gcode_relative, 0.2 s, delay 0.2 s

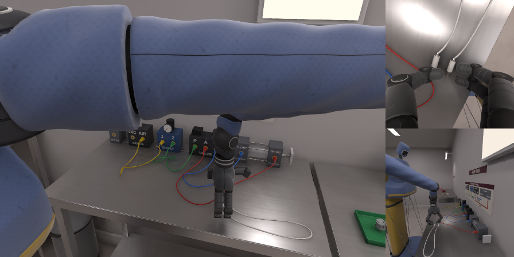R 526 -460 28, -1 -1 -100, -98 -21 1, 23, tips 0 -23 159, 15 22 160, -15 22 160. Base. Camera -143 -530 636, 88 23 -43, 25 -97 1

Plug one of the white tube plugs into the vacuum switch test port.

G91 G1 X-2.3 Y6.0 Z-10.6 A0.0 B0.1 C-2.2 S22.8
